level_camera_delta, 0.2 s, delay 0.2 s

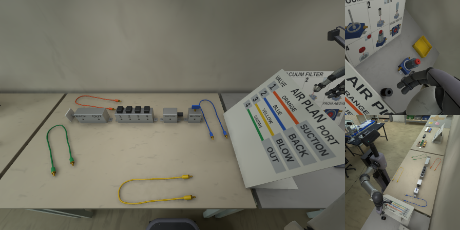R 503 287 354, -33 94 1, 94 33 -3, 44, tips 13 11 105, 20 68 105, 6 67 105, -8 33 56. Base. Head 0 49. Camera 1492, 0 75 66, 100 0 0

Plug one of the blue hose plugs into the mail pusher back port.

R501495500500500500500t500500500i500500500m500500500r500500500 B500500500 E500500
